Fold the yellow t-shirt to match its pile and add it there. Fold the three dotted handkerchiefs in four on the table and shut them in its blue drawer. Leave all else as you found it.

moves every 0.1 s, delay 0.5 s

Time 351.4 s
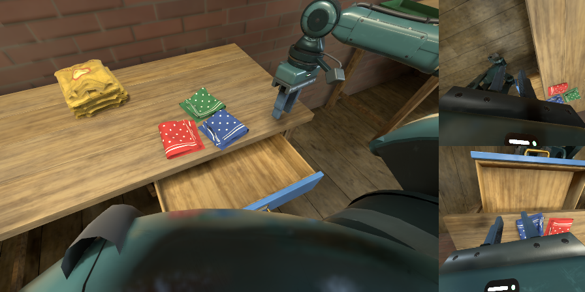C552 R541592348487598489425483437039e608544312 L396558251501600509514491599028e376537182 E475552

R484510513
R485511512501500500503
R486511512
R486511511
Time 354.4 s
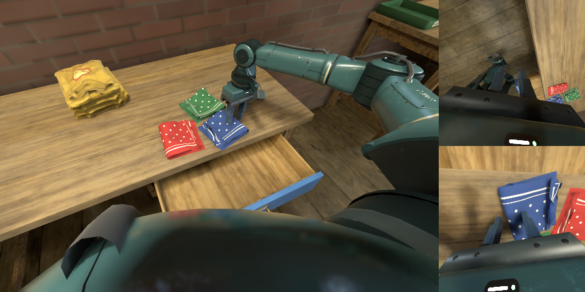C552 R513621370487599489425483436042e579559330 L396559251501600509514491599028e376537181 E475552

R500501500
R500502500500500501496
R499502499
R498501498500500500494
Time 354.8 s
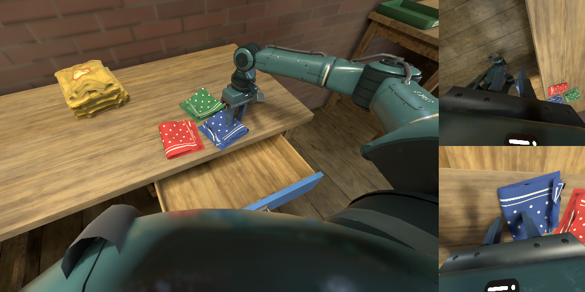C552 R513622370487599489425483436042e579559330 L396559251501600509514491599028e376537181 E475552

hold
R498501498499500500495
R497501498
R498500498500500500495
R498500498
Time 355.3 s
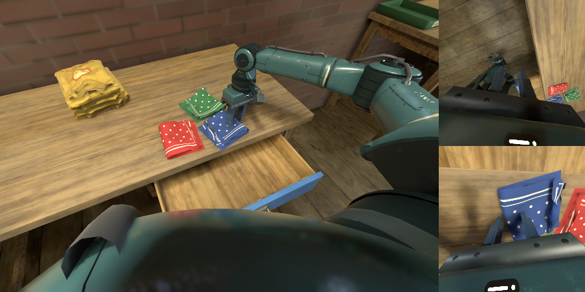C552 R512622370486599490425483436033e579560330 L396559251501600509514491599028e376537181 E475552

R499500499500500500496
R498500499
R498500498500500500495
R498500498
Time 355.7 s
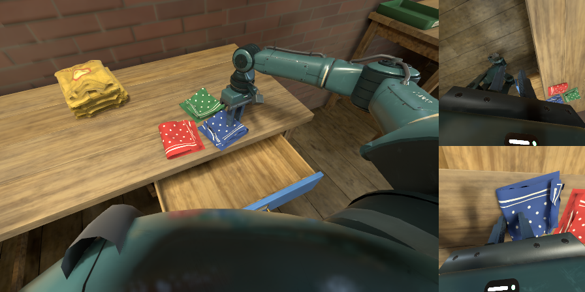C552 R511622369487599489425483436023e578560330 L396559251501600509514491599028e376537181 E475552

R498500499500500500496
R498500499
R498500499500500500497
R498500498
